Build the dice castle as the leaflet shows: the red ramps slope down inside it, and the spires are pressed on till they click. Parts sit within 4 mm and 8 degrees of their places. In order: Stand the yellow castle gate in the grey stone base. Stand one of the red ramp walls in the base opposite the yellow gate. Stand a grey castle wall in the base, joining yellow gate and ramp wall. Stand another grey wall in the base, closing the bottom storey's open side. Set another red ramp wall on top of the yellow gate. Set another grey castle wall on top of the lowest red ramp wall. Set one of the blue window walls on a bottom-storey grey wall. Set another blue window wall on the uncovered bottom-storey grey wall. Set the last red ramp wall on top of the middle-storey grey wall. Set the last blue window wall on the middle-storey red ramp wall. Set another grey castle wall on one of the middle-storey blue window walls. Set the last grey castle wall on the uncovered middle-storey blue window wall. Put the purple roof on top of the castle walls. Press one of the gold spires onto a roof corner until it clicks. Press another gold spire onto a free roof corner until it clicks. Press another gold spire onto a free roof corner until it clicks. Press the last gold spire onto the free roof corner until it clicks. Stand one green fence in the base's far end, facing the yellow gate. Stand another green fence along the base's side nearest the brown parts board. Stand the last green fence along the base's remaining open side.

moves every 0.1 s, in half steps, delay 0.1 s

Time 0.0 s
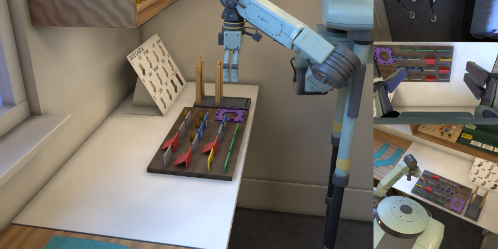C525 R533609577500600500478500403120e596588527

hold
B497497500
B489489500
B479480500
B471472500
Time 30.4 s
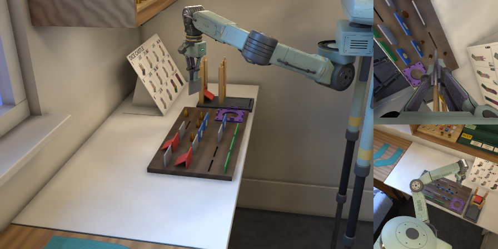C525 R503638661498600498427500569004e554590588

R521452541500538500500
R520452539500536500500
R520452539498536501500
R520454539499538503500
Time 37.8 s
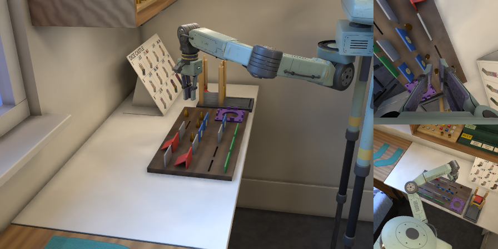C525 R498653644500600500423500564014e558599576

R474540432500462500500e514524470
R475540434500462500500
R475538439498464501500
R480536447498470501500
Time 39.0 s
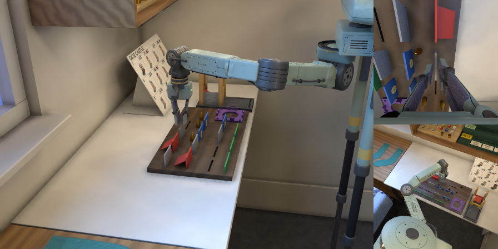C525 R489668621500600500403500524014e562606567

R500522500
R501514502
hold
hold
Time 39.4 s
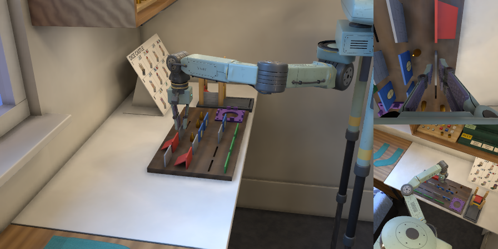C525 R489672621500600500403500524014e561608567

R500500500500500500486
hold
hold
hold
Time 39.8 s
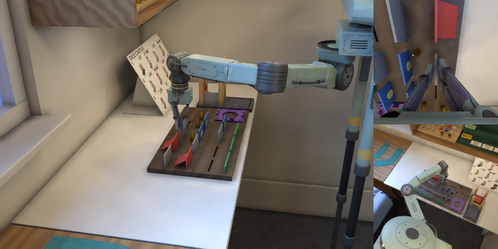C525 R489672621500600500403500524008e561608567

hold
hold
hold
hold
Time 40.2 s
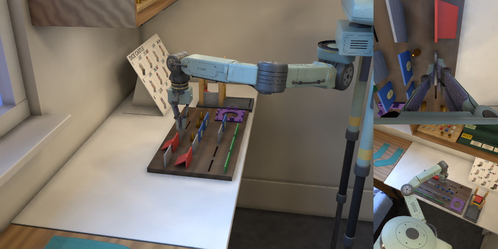C525 R489672621500600500403500524004e561608567

R500494500
R500474500
R500448500
R503424510498504501500
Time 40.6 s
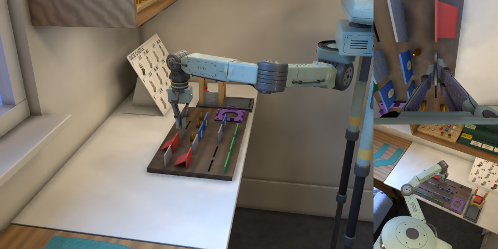C525 R489670622500600500403500524004e561607567

R507410523498512501500
R517416545498522501500
R525430566497532499500
R530438581497538499500
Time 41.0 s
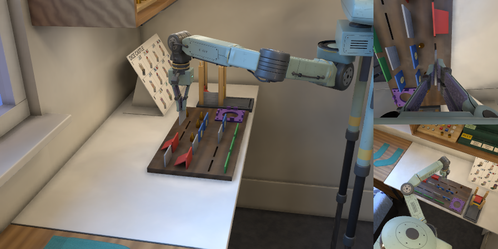C525 R491653626499600499405499532004e562598570

R530444581498538501500
R530446581500540500500
R530446579500538500500
R531444583500538500500
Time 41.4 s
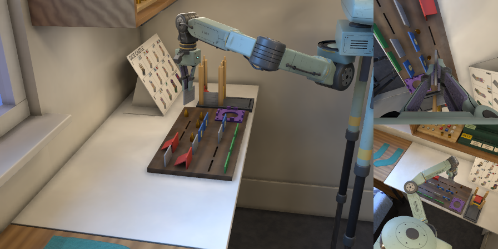C525 R498640643498600498418500558004e559592579

R530442581500538500500e481482550
R530444579500538500500
R530446579498538501500
R529450577498538501500
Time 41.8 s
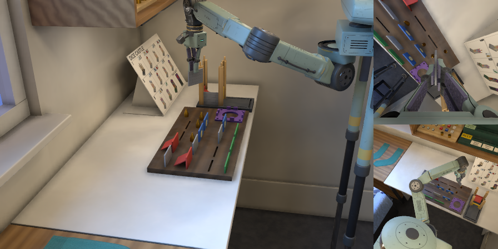C525 R504628661498600498438500578004e555587589

R530452579501540502500
R529460577501538502500
R530464581501538502500
R531474586501538502500
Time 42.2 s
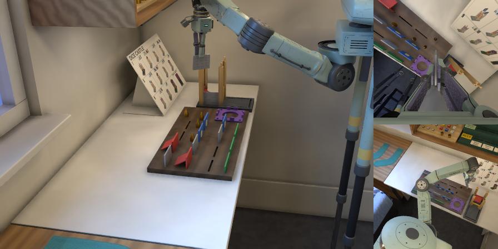C525 R511618678496600498463500593004e553583602

R531482587499538503500
R532494589499538503500
R532502594501538502500
R534510597501540502500
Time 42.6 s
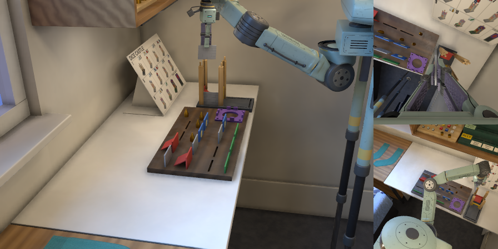C525 R518614696494600499490500599004e551582616

R533514595501538502500
R528512580501532502500
R519508560501524502500
R510506533
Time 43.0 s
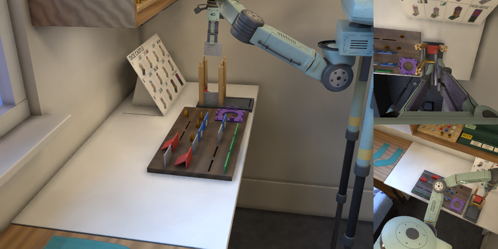C525 R525616716493600501518501598004e550583632

R504504512502504499500
R500500500
hold
hold
